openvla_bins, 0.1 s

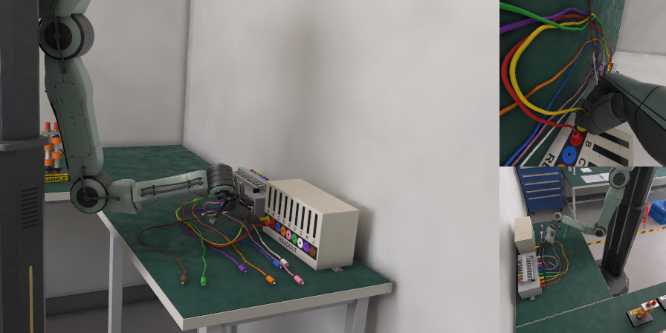R 16 161 1806, 70 55 46, -46 -14 88, 0, tips 20 47 148, 23 58 148, 8 53 82, -13 50 72. Base. Camera 663, 8 -96 -26

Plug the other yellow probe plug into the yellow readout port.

123 122 123 128 128 128 22 128 126 128 128 130 128 128 127 130 128 128 128 128 128 128
